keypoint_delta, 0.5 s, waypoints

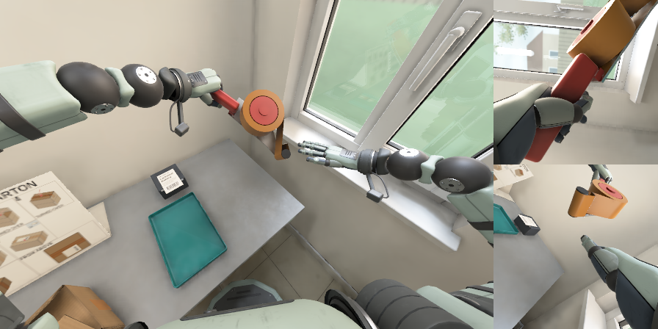R 217 393 324, -33 91 25, -72 -42 55, 23, tips 46 87 63, 22 117 86, 3 129 86, -15 122 82. L -83 224 442, 9 72 69, -84 43 -34, 0, tips 43 -52 85, 16 -33 98, 4 -22 68, -6 -19 66. Base. Head -7 49. Camera 675, 0 76 65, 100 0 0

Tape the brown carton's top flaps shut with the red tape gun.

R500500500504502497497498502t500500500i500504495m500500500r500500500 L499498500499504497506499500t498490492i501501499m500501494r500500496 B478517548 E500500
